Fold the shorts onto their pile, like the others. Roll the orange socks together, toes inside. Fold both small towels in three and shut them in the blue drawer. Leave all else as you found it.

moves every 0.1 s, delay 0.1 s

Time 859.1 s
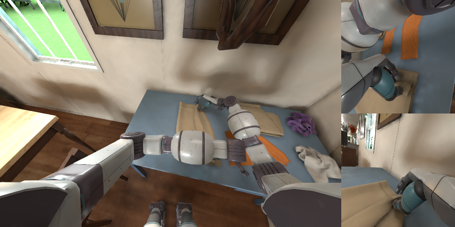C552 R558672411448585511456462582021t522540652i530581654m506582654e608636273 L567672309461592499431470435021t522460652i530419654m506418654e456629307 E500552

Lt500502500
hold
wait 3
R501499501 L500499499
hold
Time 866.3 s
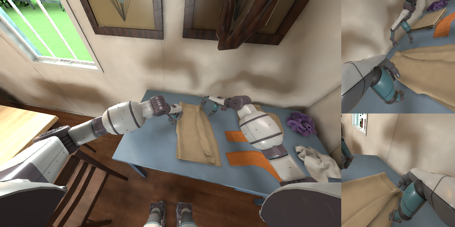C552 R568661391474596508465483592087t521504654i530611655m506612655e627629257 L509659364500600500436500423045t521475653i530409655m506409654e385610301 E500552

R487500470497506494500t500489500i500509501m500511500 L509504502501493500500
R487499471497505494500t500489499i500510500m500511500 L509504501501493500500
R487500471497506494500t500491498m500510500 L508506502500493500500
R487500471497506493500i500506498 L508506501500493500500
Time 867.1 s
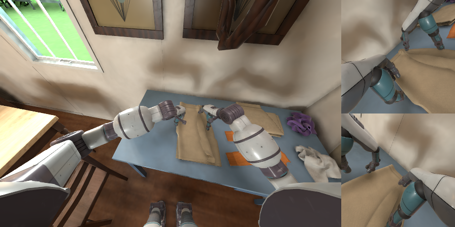C552 R559661367492600504480494598119t521486652i530625655m506630655e625634243 L516663366501600500453501412045t521475653i530409655m506409654e395618300 E500552

R488499473498506494500 L505506502501494501500e510505501
R488502472498505495500 L505506501501494500500t500501500i500499500m500499500e509506500
R489505472498504497500 L504508500500495500500
R490509472499503499500 L503508501500497500500t500502500i500498500m500498500
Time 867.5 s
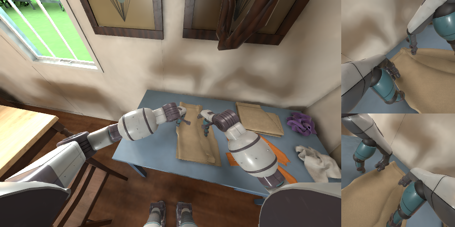C552 R555662355500600502487498599119t521486652i530624655m506630655e622637237 L518665366500600500461500408046t521475653i530409655m506408654e399621300 E500552

R490512473500503500500 L503508501500497500500
R491515474500503500500 L503509501t500502500i500498500m500498500
R491516476 L503509500500498500500t500502500m500499500
R493513481499502500500 L502507501501498500500m500499500
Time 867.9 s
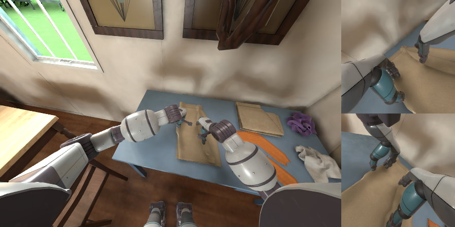C552 R551667345500600502491498600119t521486652i530624655m506630655e619639227 L519669366500600500464500407050t521477653i530407655m506406655e401623299 E500552

R494511485 L501506500501498500500
R497507491500501500500 L500504500
hold
R500501499
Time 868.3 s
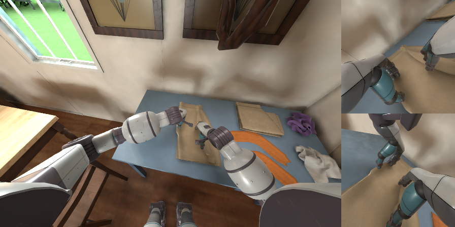C552 R549670339500600502493498600119t521486652i530624655m506630655e617640220 L520671366501600501466501406051t521478653i530406655m506406655e403624298 E500552

hold
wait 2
L500503500
L500506500
L500508500
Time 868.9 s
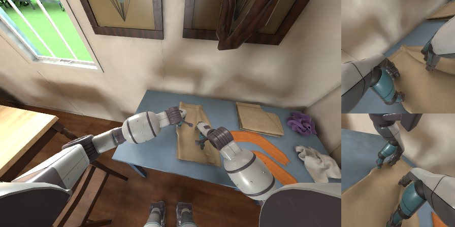C552 R549670339500600502493498600119t521486652i530624655m506630655e617640220 L519672367500600501466501406051t521478653i530406655m506406655e403625298 E500552

L500507500
L500506500
L500505500
L500504500
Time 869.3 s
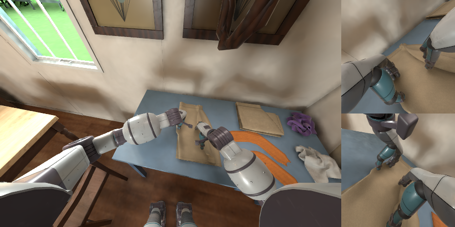C552 R549670339500600502493498600119t521486652i530624655m506630655e617640220 L519674367500600501466501406051t521478653i530406655m506406655e403625297 E500552

L500503500
L500503500
L500503500
L500503500
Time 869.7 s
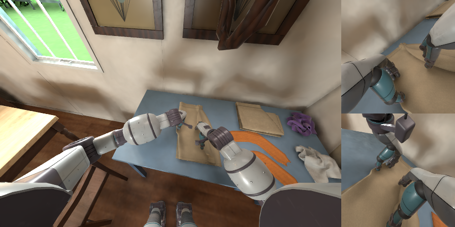C552 R549670339500600502493498600119t521486652i530624655m506630655e617640220 L519675367500600501466501406051t521478653i530406655m506406655e403626296 E500552

L500503500
L500503500
L500503500
L500503500t500501500
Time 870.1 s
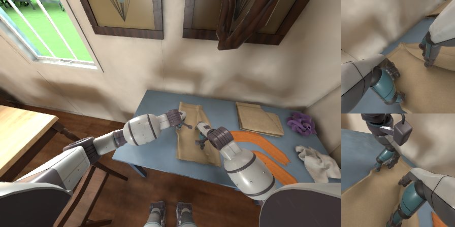C552 R549670339500600502493498600119t521486652i530624655m506630655e617640220 L520677367500600501466501406051t521478653i530406655m506406655e403626296 E500552

hold
Li500499500
L500502500
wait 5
Lt500502500
hold
hold
hold
Lm501499500
hold
Li500499500
hold
L500503500
L500502500m499500500
hold
hold
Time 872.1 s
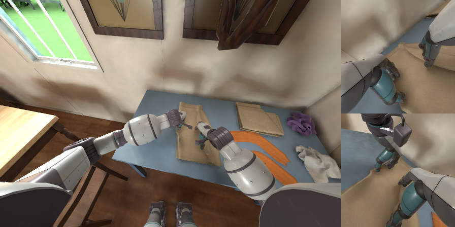C552 R549670339500600502493498600119t521486652i530624655m506630655e617640220 L520677367500600501466501406052t521478653i530406654m506406654e403626296 E500552

L500503500
Lm500500501
L500502500
hold
hold
Lm500499500
hold
hold
hold
Li501499501
Lt501501501
hold
Li500499500
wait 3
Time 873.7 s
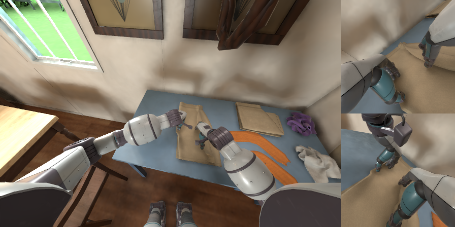C552 R549670339500600502493498600119t521486652i530624655m506630655e617640220 L520677367500600501466501406052t521478654i530406655m506406655e403626296 E500552

hold
R497501501
R494502501 Lt500502499i500499499m500498500
R492504501
R492506501
R493508501
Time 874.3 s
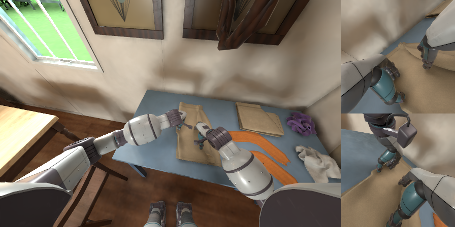C552 R547671339500600502493498600119t521486652i530624655m506630655e616641221 L520677367500600501466501406053t521478653i530405654m506406654e404626296 E500552

R496509500 Lt500501500i500499500m500499500
R501509500 Lt500496500i500502500m500501500
R505509499 L500503500t501492500i500504500m500502500
R509506500 Lt501490500i500505500m500503500
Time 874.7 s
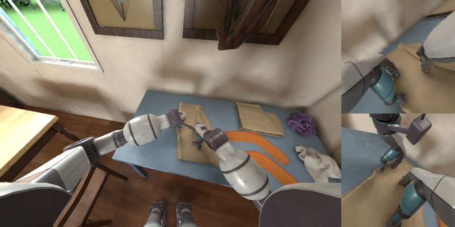C552 R545674339500600502493498600119t521486652i530624655m506630655e614642220 L520677367500600501466501406053t521478653i530405654m506406654e404626296 E500552

R511503500
R513500500 Lt500496500m500503500
R514500500 Li500502500
R514500500 Lt500499500m500502500
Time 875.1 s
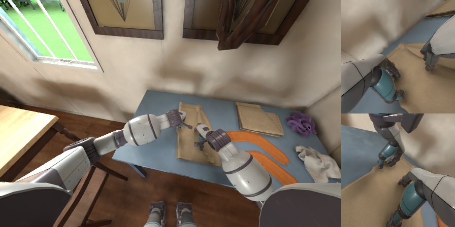C552 R550676339500600502493498600119t521486652i530624655m506630655e617640218 L520677367500600501466501406042t522471653i530409654m506408654e404626296 E500552

R513500500 L499502500t500500499
R512501499 Lt500501500
R513500500
R513500500
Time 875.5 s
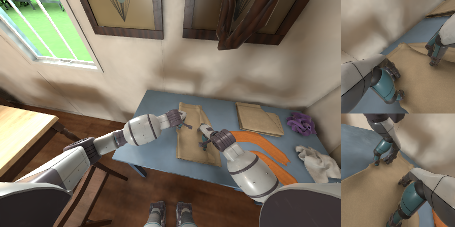C552 R555676339500600502493498600119t521486652i530624655m506630655e621638217 L520677367500600501466501406042t522472652i530410654m506410654e403626296 E500552

R513500500 Li499500500
R512501499 L500503500t500501500
R513500499
R513500499
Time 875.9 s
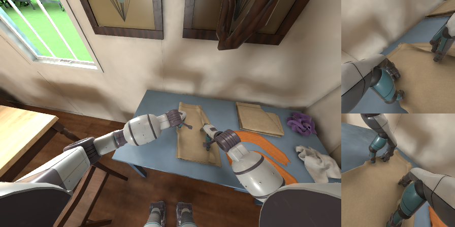C552 R560676339500600502493498600119t521486652i530624655m506630655e624635215 L520677367501600501466501406042t522472653i530410654m506410654e403626296 E500552

R512500499
R512500499
R513500499
R513501499
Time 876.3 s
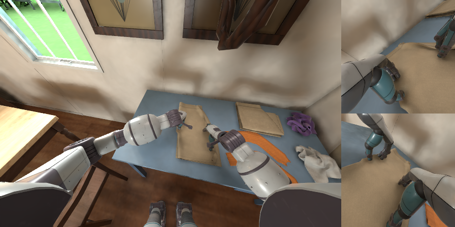C552 R565676338500600502493498600119t521486652i530624655m506630655e628632213 L520677367501600501466501406042t522473653i529410654m506410654e404626296 E500552

R513501500
R513500500
R513500499
R513501499
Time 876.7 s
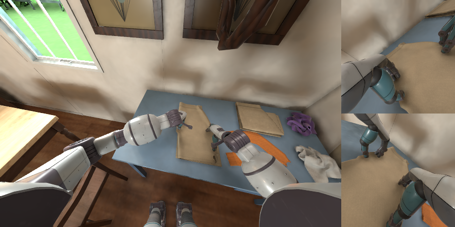C552 R570676338500600502493498600119t522486652i530624655m506630655e631629212 L520677367501600501466501406042t522473653i529410654m506410654e404626296 E500552

R513501499
R513500499
R513500499
R513500499
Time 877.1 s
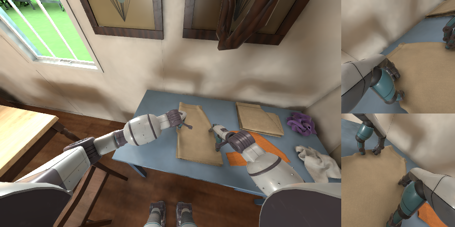C552 R575676338500600502492498600119t522486652i530624655m506630655e635626210 L520677367501600501466501406042t522473653i529410654m506410654e404627296 E500552

R512500499
R511498500
R510497500
R508495501
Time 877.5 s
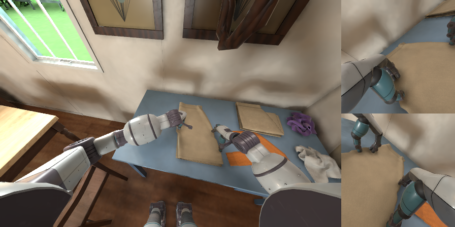C552 R580676337500600502493498600119t522486652i530624655m506630655e638622209 L520677367501600501466501406042t522473653i529410654m506410654e404627296 E500552

R507492501
R507490502
R506490503
R504492502
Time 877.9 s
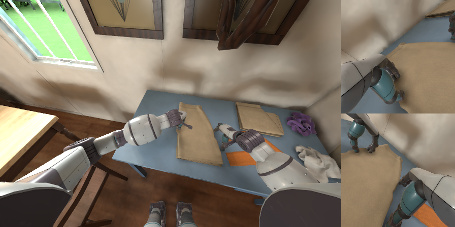C552 R583673338500600502493498600119t521486652i530624655m506630655e640620209 L520677367501600501466501406042t522473653i529410654m506410654e404626296 E500552

R503493502
hold
hold
hold
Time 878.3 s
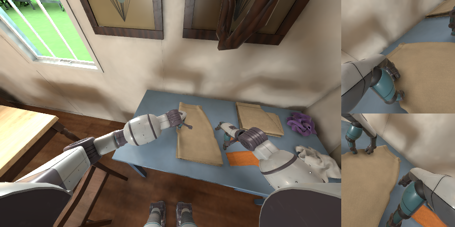C552 R585670338500600502493498600119t521486652i530624655m506630655e642618210 L520677367501600501466501406042t522473653i529410654m506410654e404626296 E500552

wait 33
R498499502500501500500t500507502i500501500m500497500 L499502500t500502500i500499500
R496499505500502500500t500510502i500498500m500494500 L499500500t500505501i500496501m500496501
R493498508499503500500t500513501i500494499m500491500 L499499500t500511501i500491501m500491501
R492498510499503500500t500512500i500491499m500490500 L499497500t500513500i500489500m500488500
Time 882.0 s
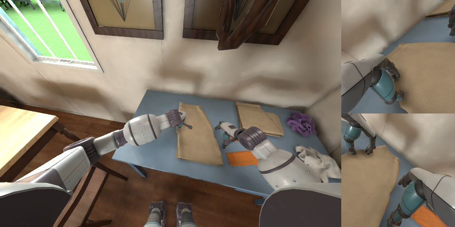C552 R584670339500600502494498600110t522494654i530623656m506626655e641620210 L520677367500600501466501406046t521475653i529408655m506408654e403626296 E500552

R490497512499504500500t500509499i500491499m500489500 L500496500t500511500i501491500m500490500
R489498512500504500500t500509500i500491500m500489500 L500496500t500508500i501494500m500493500
R488499512500505500500t500509500i500490500m500489500 L500496499t500502500i500498500m500498500
R488500512499504500500t500506500i500495500m500489500 L499496499i500501500
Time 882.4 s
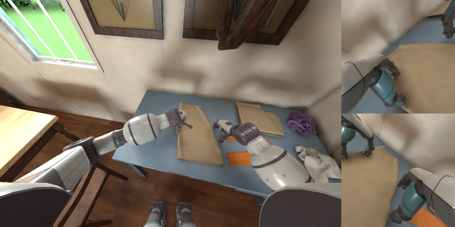C552 R580668343500600501499499600088t522505653i530612655m506614655e636625216 L520675367500600501466501406069t521487653i530397655m506397655e403626296 E500552

R489500512499504499500t500504500i500495500m500495500 L499497499i500501500m500501500
R489500512499504499500t500503500i500496500m500495500 Lm500501500
R488501511500505500500i500497500m500499500 L499500499499499500500
R489501511500504500500t500511500i500492500m500496500 L499500499499498501500
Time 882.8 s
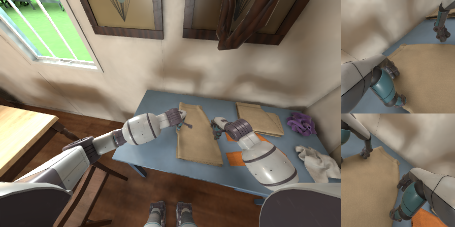C552 R575668349500600500506500600072t522512653i530604655m506604655e630631222 L519674366500600501466501406069t521487653i530398655m506397655e403626296 E500552

R489505510500504500500t500501500i500499500m500498500 L499500499499497501500
R490507510500503500500t500506500i500495500m500496500 L500500499500497500500
R490509509500503500500t500496500i500502500m500500499 L499500499500497500500
R491508508500503499500i500502500m500501500 L499500499500497500500
